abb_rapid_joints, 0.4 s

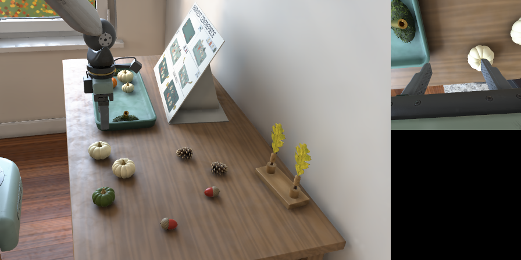R joints 37 11 -30 131 10 40 17, 194 -321 89, 1 1 -100, -100 2 -1, 80. Torso joints 391. Camera -767 -252 635, 81 -28 -52, -29 -96 6
MoveAbsJ [37.1,11.4,-30.0,131.1,9.9,40.1,17.1], vmax, fine, tool0;
g_MoveTo 80.5;
Set_torso [390.7];

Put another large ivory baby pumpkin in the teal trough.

MoveAbsJ [40.5,8.9,-32.5,138.3,8.4,34.6,11.9], vmax, fine, tool0;
